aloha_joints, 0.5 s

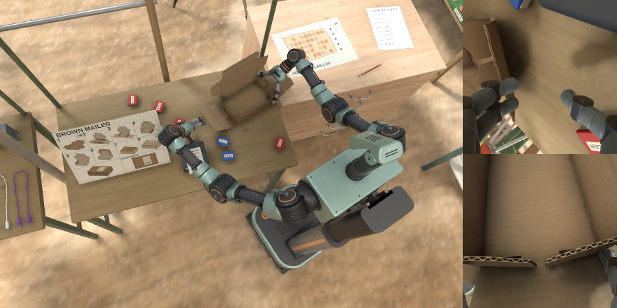R joints 48 2 50 43 -96 7, 647 -101 26, 0 66 -75, 100 -3 -2, 126, tips 0 -88 138, 12 84 141, -12 75 146. L joints 42 25 58 63 -98 -98, 636 299 59, 18 -67 -73, 11 75 -66, 46, tips 0 32 145, 12 -31 147, -12 -31 146. Torso joints 694. Base. Camera 40 595 1601, 24 -22 -95, -54 -84 6
[0.739, 0.437, 1.016, 1.095, -1.708, -1.705, 0.36, 0.000, 0.032, 0.145, 0.012, -0.031, 0.147, -0.012, -0.031, 0.146, 0.833, 0.033, 0.874, 0.747, -1.682, 0.114, 1.00, 0.000, -0.088, 0.138, 0.012, 0.084, 0.141, -0.012, 0.075, 0.146, 0.694, 0.000, 0.000, 0.000]

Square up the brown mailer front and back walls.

[0.680, 0.368, 1.156, 0.938, -1.691, -1.614, 0.36, 0.000, 0.032, 0.145, 0.012, -0.031, 0.147, -0.012, -0.032, 0.146, 0.840, 0.031, 0.853, 0.743, -1.682, 0.113, 1.00, 0.000, -0.086, 0.139, 0.012, 0.078, 0.145, -0.012, 0.077, 0.145, 0.694, 0.000, 0.000, 0.000]
